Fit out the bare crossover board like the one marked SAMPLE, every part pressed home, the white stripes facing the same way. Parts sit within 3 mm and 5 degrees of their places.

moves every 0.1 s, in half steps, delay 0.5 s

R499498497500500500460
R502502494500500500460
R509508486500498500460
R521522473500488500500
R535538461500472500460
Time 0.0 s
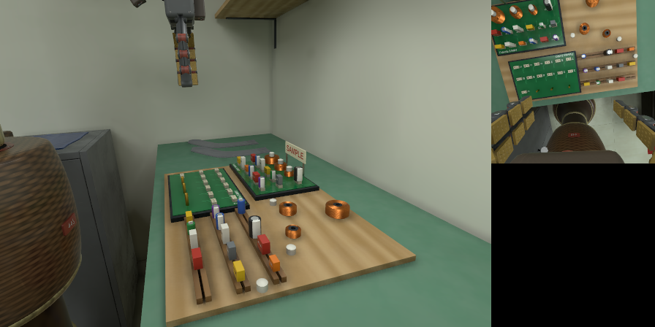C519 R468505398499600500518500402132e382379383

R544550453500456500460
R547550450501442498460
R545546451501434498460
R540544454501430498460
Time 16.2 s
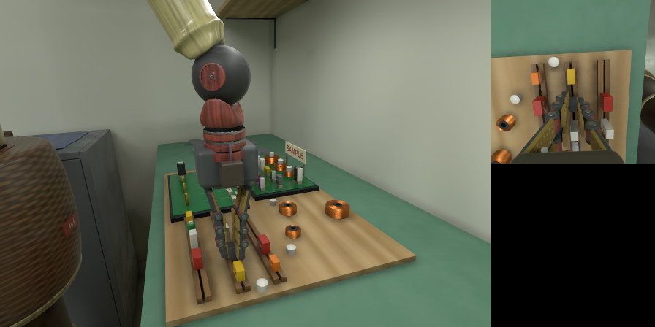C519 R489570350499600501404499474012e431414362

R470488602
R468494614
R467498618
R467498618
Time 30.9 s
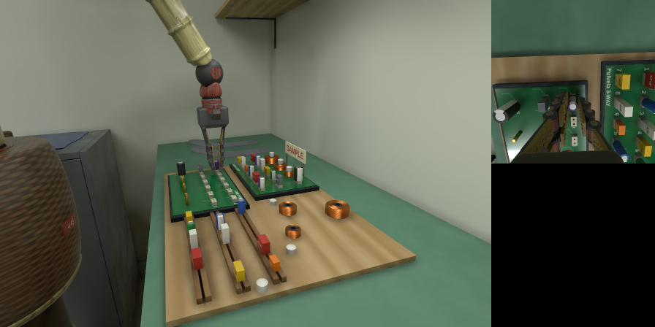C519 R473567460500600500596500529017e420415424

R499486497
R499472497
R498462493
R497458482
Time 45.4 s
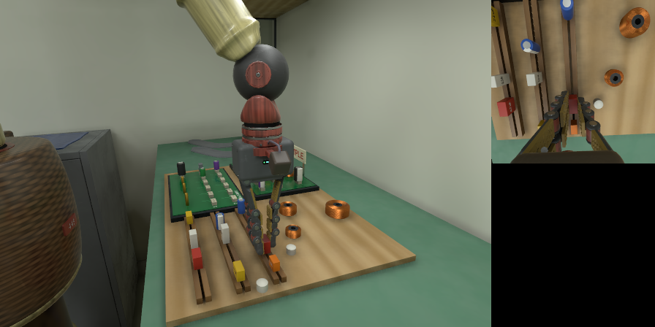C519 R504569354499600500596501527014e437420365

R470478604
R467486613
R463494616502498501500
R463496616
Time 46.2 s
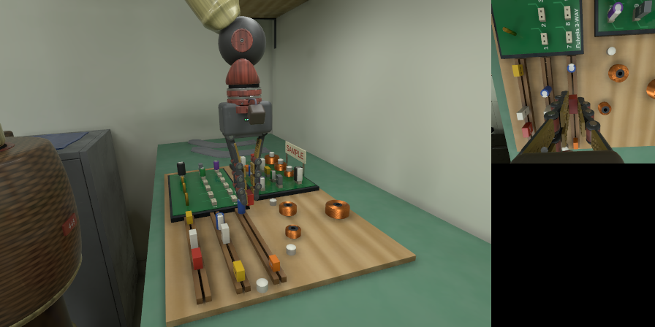C519 R498556376500600499596501527014e428409377

R466498615
R466498615
R464498614
R465498613
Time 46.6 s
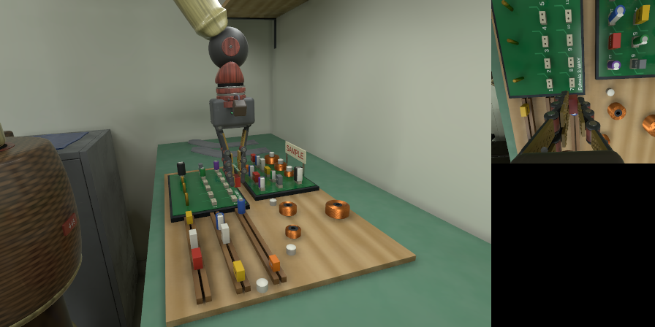C519 R490556402500600499596500528014e424406389

R469502606
R473506594
R479510567
R486512539
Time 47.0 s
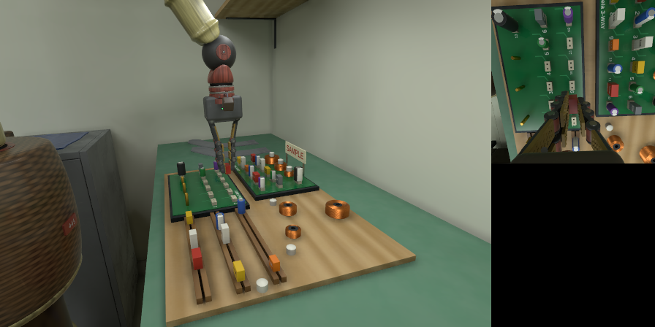C519 R484556422500600499596500528014e421406402

R495510515
R497506501
hold
hold
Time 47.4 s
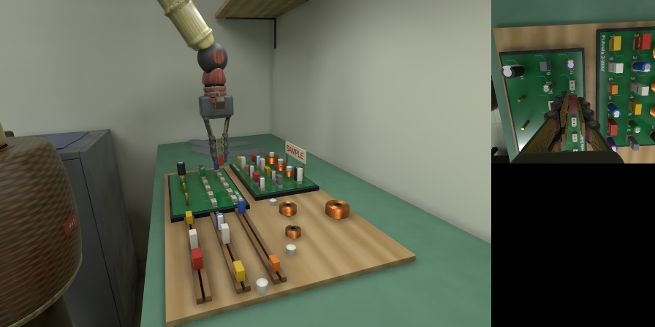C519 R477558446500600499596501528014e418408413

hold
hold
hold
R499496496
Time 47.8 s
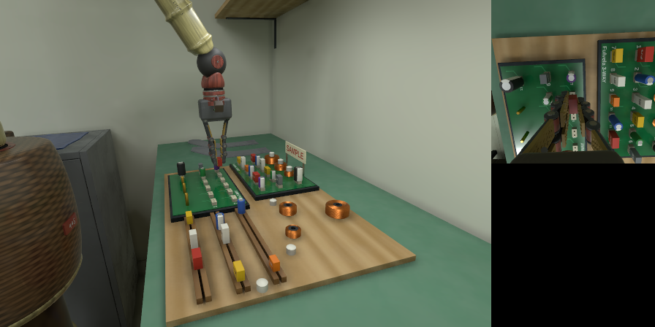C519 R476560449500600500596501528014e418409416

hold
R497496495
hold
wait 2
R498506499
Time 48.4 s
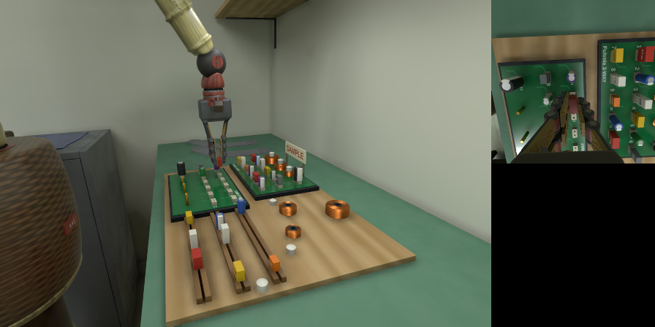C519 R476560449500600500596500528014e418409416

R498516499498500499500
R498520499
R498516499
R499510497
R497508497
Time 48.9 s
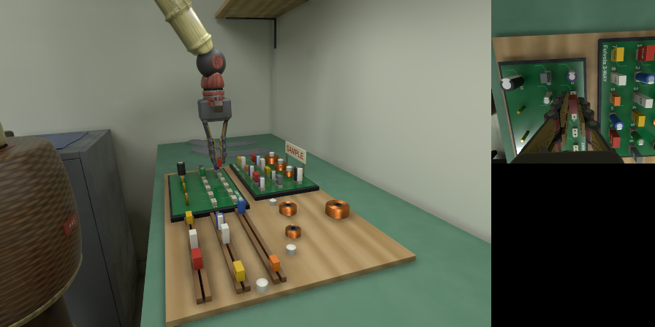C519 R476560449500600500596500528014e418409416

R499506497
R499508497
R499510497
R497514497
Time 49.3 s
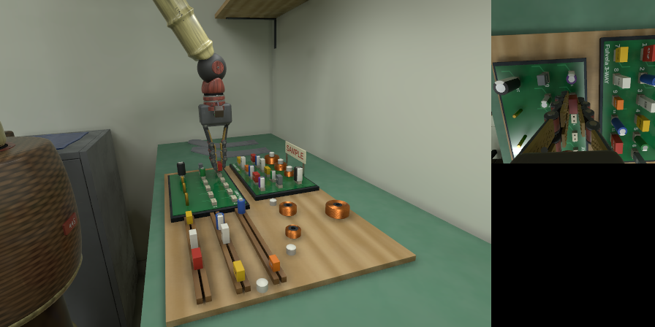C519 R476564449500600498596501528014e420412417

R497518497
R495524496
hold
hold
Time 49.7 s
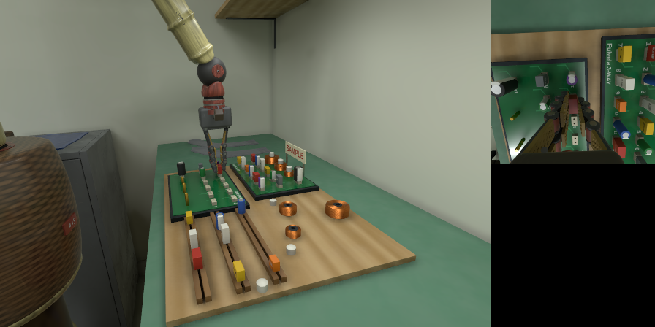C519 R476566449500600499596501528014e421413418

hold
R497510497500500500516
R499500497
R499498497
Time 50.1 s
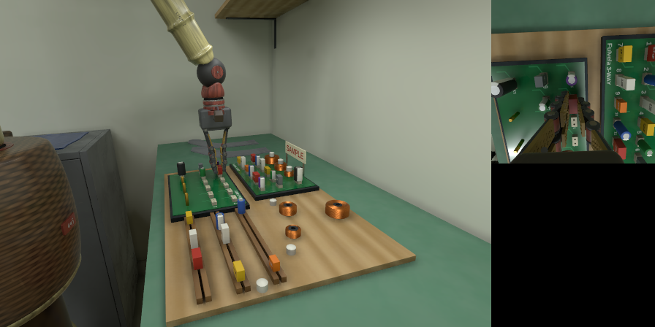C519 R476567449500600499596500528014e422414418

hold
R497494497
hold
hold
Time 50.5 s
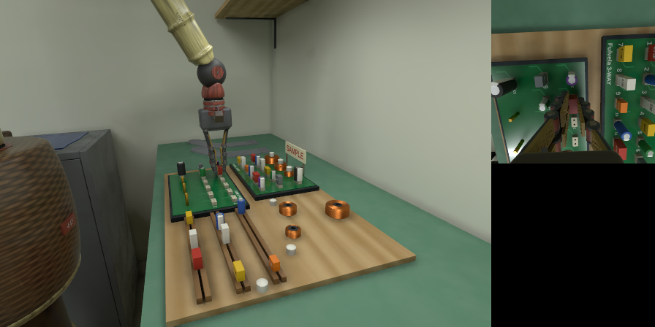C519 R476567449500600499596500528014e422414418

R497494497
R499486497
R499472497
R498452493
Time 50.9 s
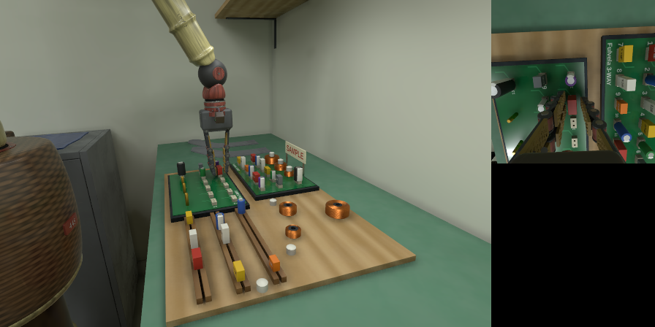C519 R476567449500600499596501528030e421414418

R495440484
R493444462
R488462438
R484482411
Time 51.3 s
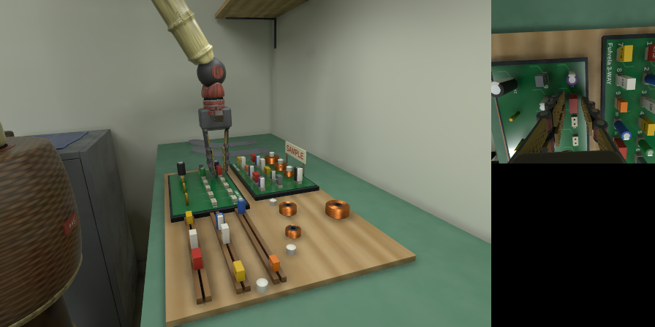C519 R476566449500600499596500528030e421413418

R482492396
R482496390
R481496387
R480498389
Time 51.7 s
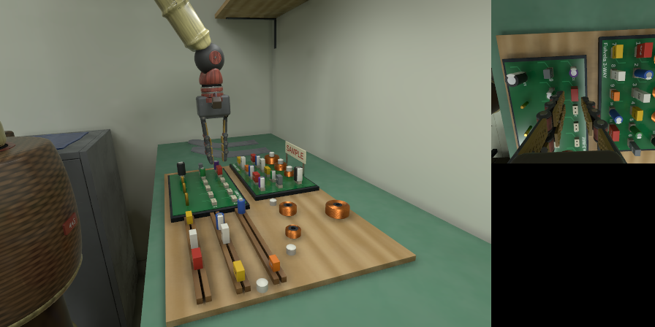C519 R475557447500600499596500528030e416406413

R478498388
R480498389
R480498389
R482500392
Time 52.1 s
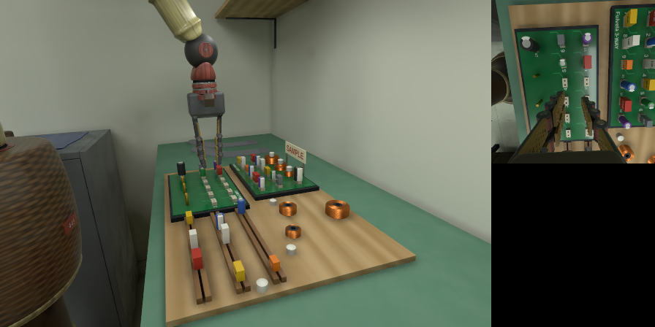C519 R472554427500600500596500528030e413401403

R483504400
R485520422
R490536445
R493540470
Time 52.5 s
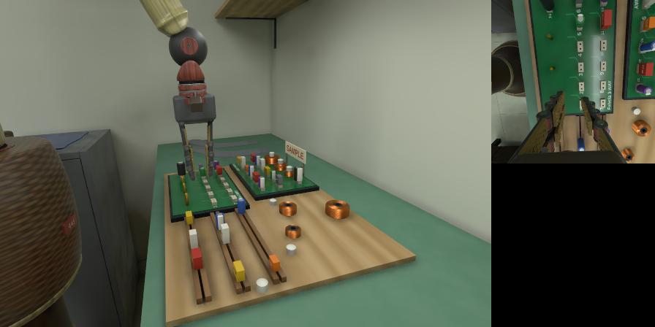C519 R468554405500600500596500528030e411398392

R498530487
R499514497500500500500
R496504499
hold
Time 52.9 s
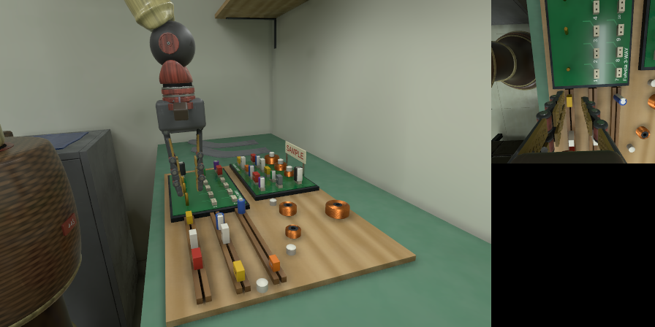C519 R465556386500600500596500528030e411397382

hold
hold
R500502500
R500510500
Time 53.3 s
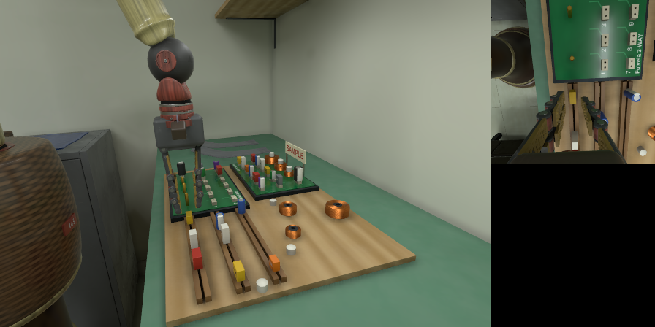C519 R465562382500600500596500528030e415401380

R497520501
R497526501
R498524499
R499516497500500500470
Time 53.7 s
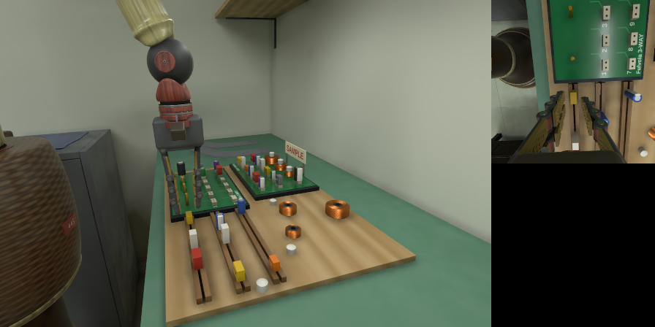C519 R465563381500600500596500528030e415401380

R501506498
R498502499
hold
hold
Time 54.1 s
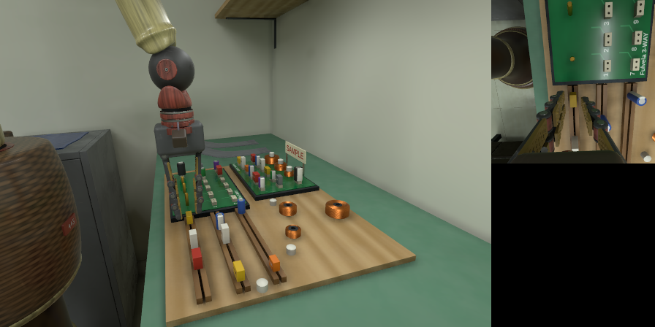C519 R465567382499600500596501528030e418404380

hold
hold
R498498499
hold
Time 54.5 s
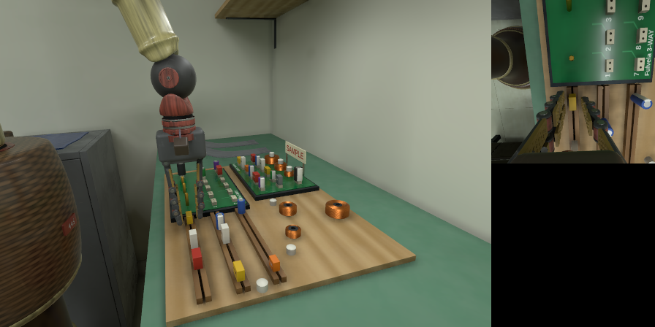C519 R465569382499600500596501528030e420406380

hold
R498494499
R498482499
R498468499
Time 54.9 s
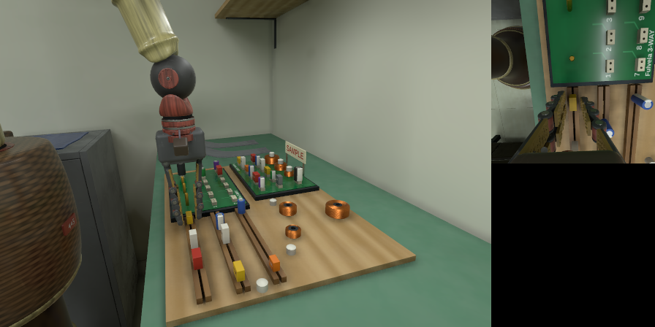C519 R465569382499600500596501528024e420406380

R498454506
R499448516
R500452540
R501462563500500500500
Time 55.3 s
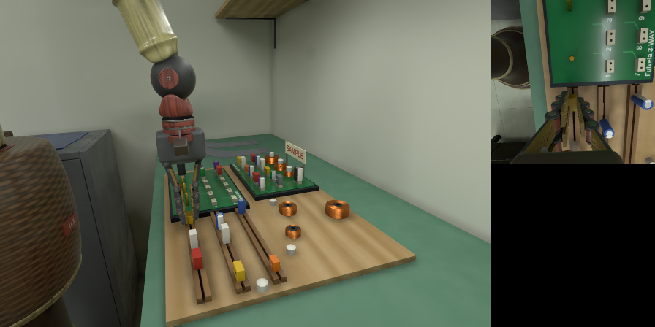C519 R465569382499600500596501528012e420406380

R504474587
R504482600
R504490608
R502496608
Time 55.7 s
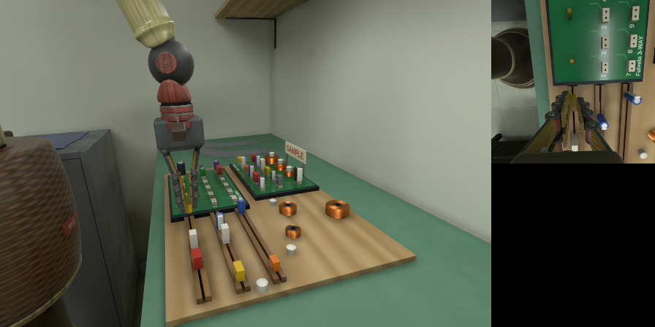C519 R465562383500600500596500528012e414401381

R502500608
R501502605
R503504597
R501506582
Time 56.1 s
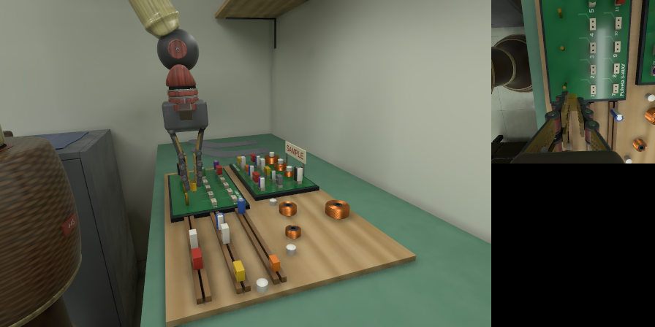C519 R466556399500600499596501528012e411398389

R501510557
R501512532
R499510510
R498506499
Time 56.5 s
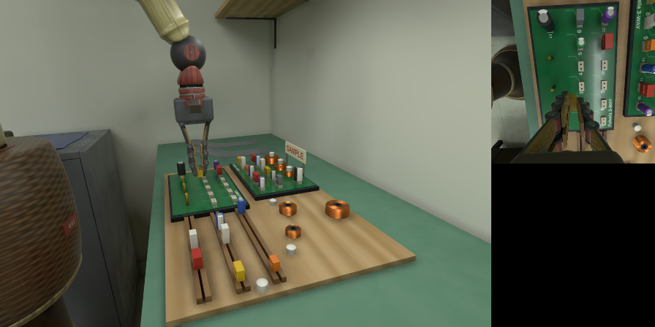C519 R466557421500600499596501528012e411400401

hold
hold
hold
R498508499500498500500
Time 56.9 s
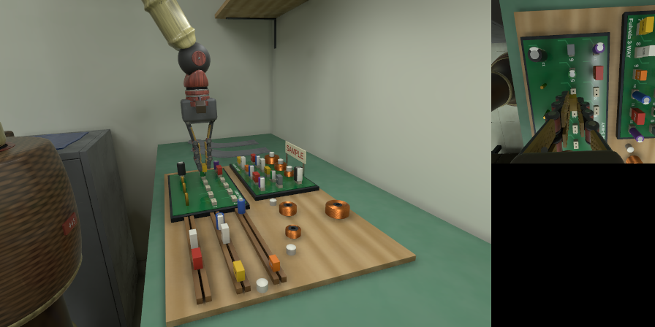C519 R467559434499600499596501528012e413403408

R498518499
R499520497
R501514498
R499510497
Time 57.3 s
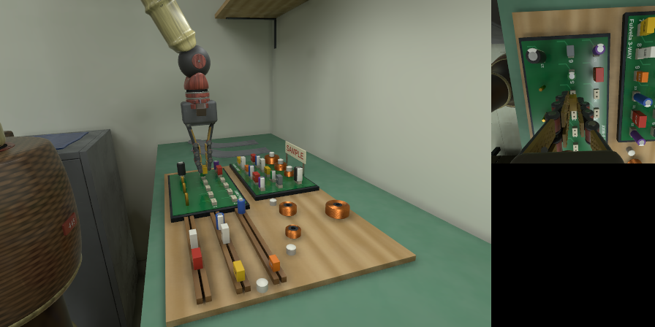C519 R467560434500600500596500528012e414404408

R497510497
R497508497
R499510497
R499512497
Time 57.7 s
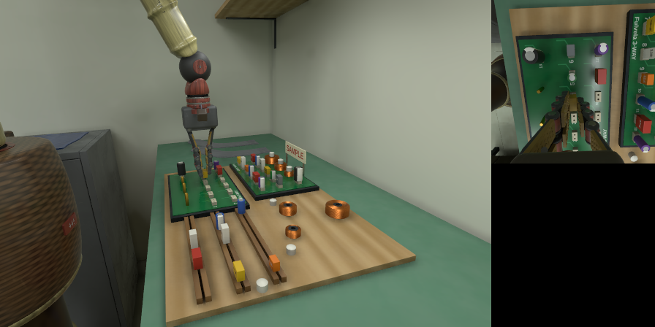C519 R467564434499600499596501529012e415406409

R497514497
R497520497
R495526496
hold
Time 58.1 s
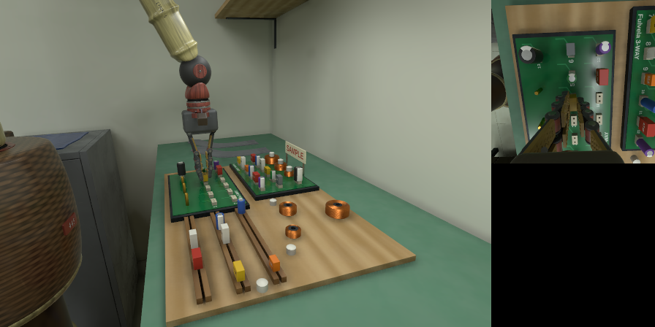C519 R467566434499600500596501529012e417408410

R497526497
hold
hold
R496512499500500500518
